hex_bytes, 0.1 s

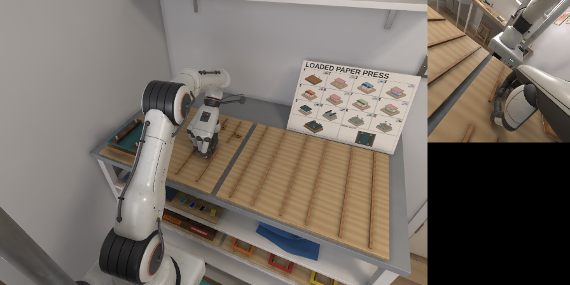R -51 731 775, -1 100 -2, -44 -2 -90, 6, tips 25 46 155, 26 84 157, 9 62 97, -14 57 86, -30 57 78. Base. Camera 742, -3 66 75, 100 5 0

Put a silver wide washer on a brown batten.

800800800800800800FFF8008008008037F47FB8008007F08018017F07FF8047F4800800800
